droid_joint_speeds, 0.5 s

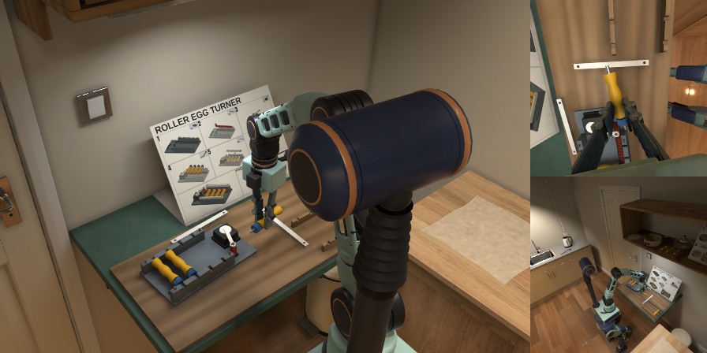R joints 13 19 3 107 -1 54 65, 472 -89 107, 0 0 -100, -97 -25 0, 19. Torso joints 300. Camera -390 561 1030, 64 -49 -59, -60 -80 1

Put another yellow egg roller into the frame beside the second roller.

[-0.06, 0.05, 0.41, -0.05, -0.17, 0.03, -0.84, 0.92, -0.001]
